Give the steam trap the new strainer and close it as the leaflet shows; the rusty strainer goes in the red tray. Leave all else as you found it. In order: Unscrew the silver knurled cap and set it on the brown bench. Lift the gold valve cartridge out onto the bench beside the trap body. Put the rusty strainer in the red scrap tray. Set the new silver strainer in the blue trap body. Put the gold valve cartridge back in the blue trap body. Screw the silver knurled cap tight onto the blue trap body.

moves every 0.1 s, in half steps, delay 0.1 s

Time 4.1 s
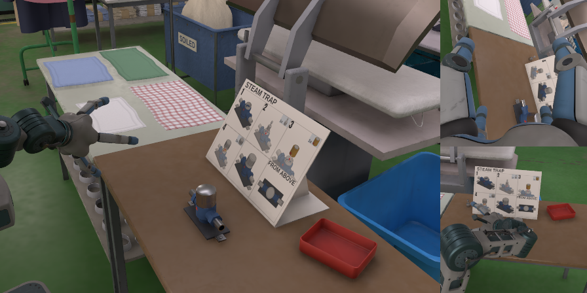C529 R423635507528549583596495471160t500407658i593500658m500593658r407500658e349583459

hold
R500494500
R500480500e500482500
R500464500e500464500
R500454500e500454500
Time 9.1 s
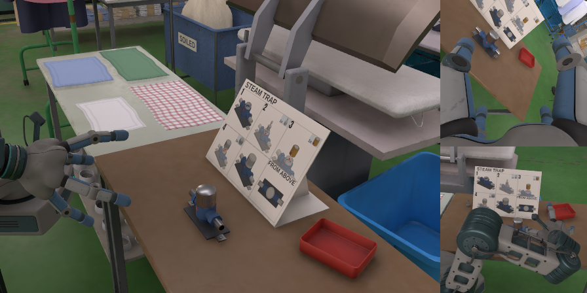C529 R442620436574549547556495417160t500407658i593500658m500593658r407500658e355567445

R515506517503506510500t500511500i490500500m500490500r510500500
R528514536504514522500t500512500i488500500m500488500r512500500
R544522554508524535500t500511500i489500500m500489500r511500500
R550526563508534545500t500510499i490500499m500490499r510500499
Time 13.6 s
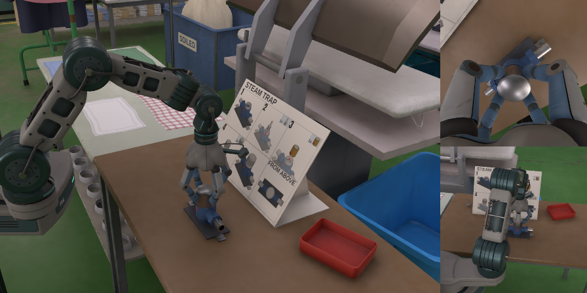C529 R491673501500600500416500446048t500467657i534500656m500534656r466500656e429577480

Rm500467484
Rt500523489
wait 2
R499498498500454500500
R499498498500408500500e496508495
R499496498500388500500
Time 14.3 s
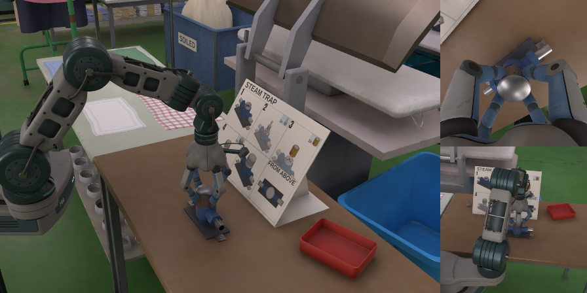C529 R491673501500600500423500436047t500468656i533500655m500534656r467500655e429577480

R499496498500386500500
R499498498500386500500
R501498498500388500500
R501498498500388500500
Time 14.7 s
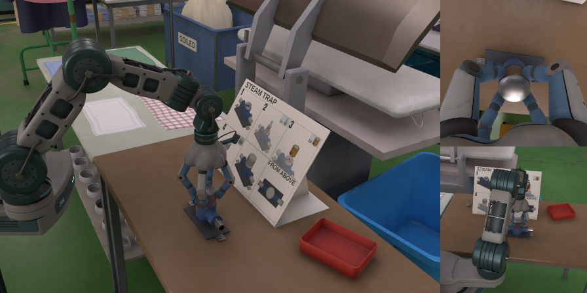C529 R491673501500600500496500400047t500468656i533500655m500534656r467500655e429578480

R502498499500388500500e497504497
R502498499500388500500
R502496499500388500500
R502498499500388500500
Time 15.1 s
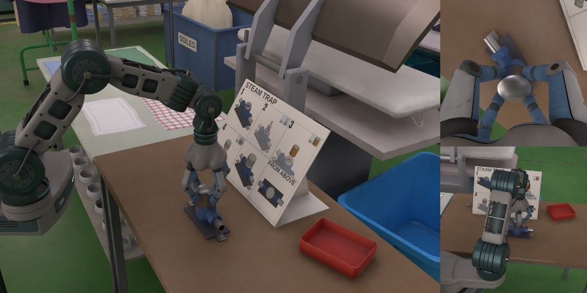C529 R491673501500600500571500429047t500468656i533500655m500534656r467500655e428579480

R502498499500388500500
R502496501500388500500e499508498
R502498501498388501500
R502498501500388500500
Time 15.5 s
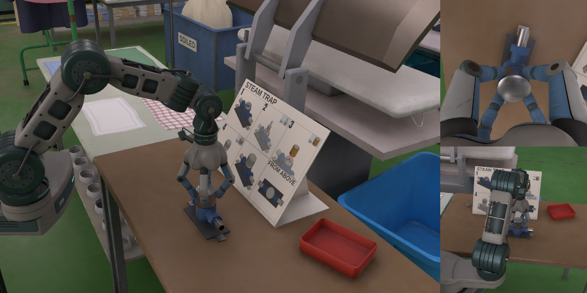C529 R491673501500600500600500505047t500468656i533500655m500534656r467500655e428579479

R502498501500388500500
R502496501500386500500
R501498504499386498500
R501498504499388498500e498506501
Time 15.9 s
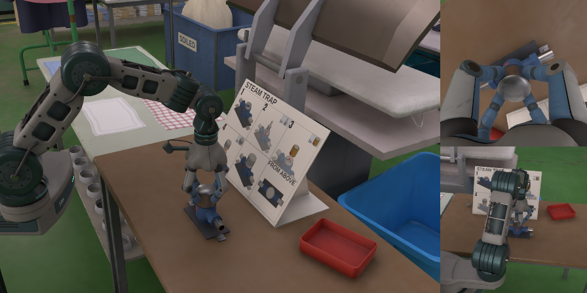C529 R491673500500600500564500577047t500468656i533500655m500534656r467500655e428579479

R501496504498388501500
R501498502498388501500
R499498502499386498500
R499496502499386498500
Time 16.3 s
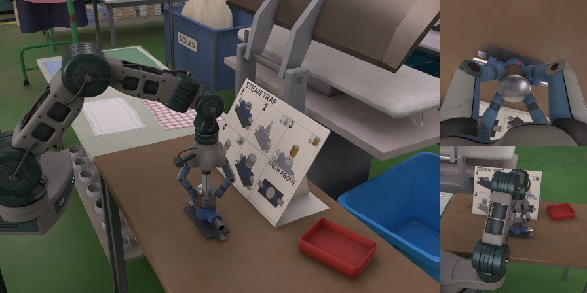C529 R491673500499600500486500599047t500468656i533500655m500534656r467500655e428580479

R499498502500388500500e500504500
R499498502500388500500
R499496502499388498500t500517493i476499490m500475489r524499490
R498498501499388498500t500506498i492500497m500491497r508500497
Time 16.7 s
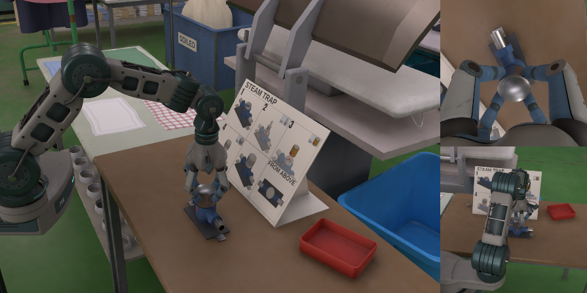C529 R491673500500600500417500556047t500468656i533500655m500534656r467500655e428580479

R498498501500394500500t500499500i501500500m500501500r499500500
R498498501500432500500t500497500i503500500m500503500r497500500e495506497
R498498501500484500500t500497500i503500500m500503500r497500500
R498498499500544500500m500502500
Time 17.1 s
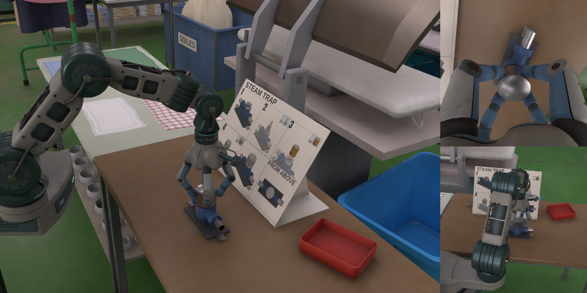C529 R491673501500600500401500489051t500466656i536500656m500536656r465500656e428581479

R500500500500588500500m500501500r499500500
R500502500500608500500m500499500
R500500500500610500500t500498500m500501500r499500500
R500500500500612500500t500497501i501500501m500501501r498500501
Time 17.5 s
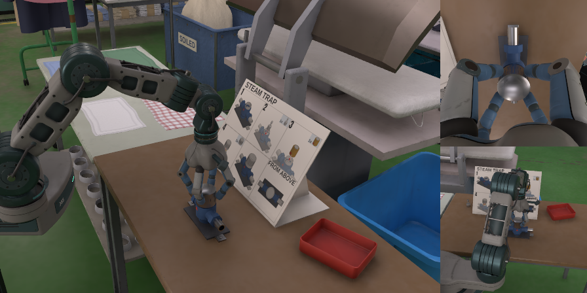C529 R491673501500600500409500540055t500463657i537500656m500537656r463500656e428580479

R502500499500612500500i502500501m500502501e500502500
R500500500500610500500i502500501m500502501r498500501
R500500500500610500500t500499500i502500501m500502501r498500501
R501498502500612500500t500499500i502500501
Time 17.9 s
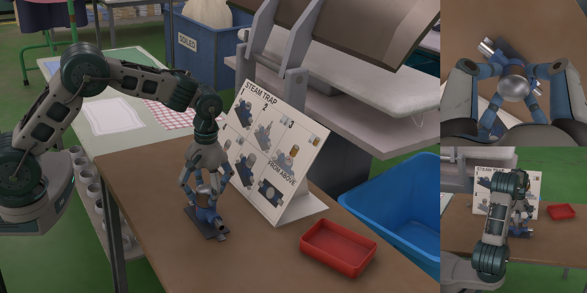C529 R491673500500600500468500595059t500461657i539500657m500539657r461500657e428580479

R500500500500612500500t500499500
R500500500502610499500t500499500r499500500e501504498
R500500500502610499500
R500500500500612500500
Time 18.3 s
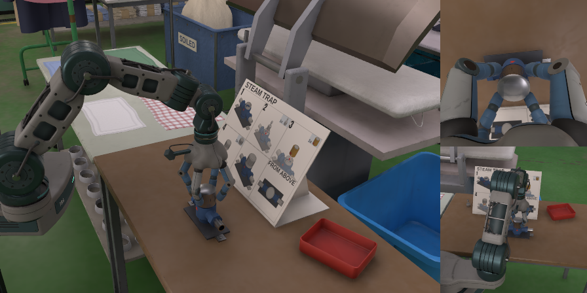C529 R491672501500600500547500588061t500460657i540500657m500540658r460500657e428579479

R502500501500612500500
R500500500502610499500
R499500498502610499500e499504496
R500500500500612500500
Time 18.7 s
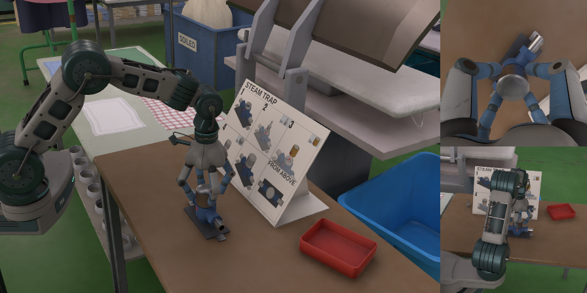C529 R491673501500600500597500525062t500459657i540500657m500540658r460500657e428579480

R500500500500612500500
R500500500502610499500
R500500500502610499500t500505500i495500500m500495500r504500500
R500500500500610500500
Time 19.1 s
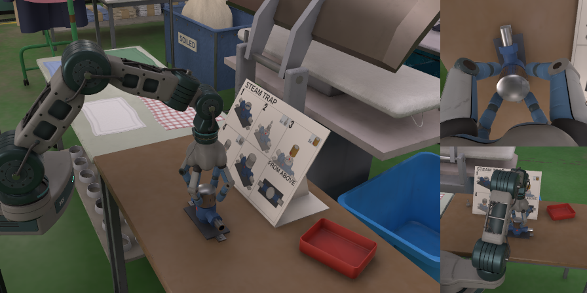C529 R491673501500600500584500446062t500459657i540500657m500540658r460500657e428579480

R500500500500604500500t500505500i495500500m500495500r504500500
R500498500500566500500t500505500i495500500m500495500r504500500
R499498498500524500500t500505500i495500500m500499500r504500500
Rt500501500i495500500r504500500
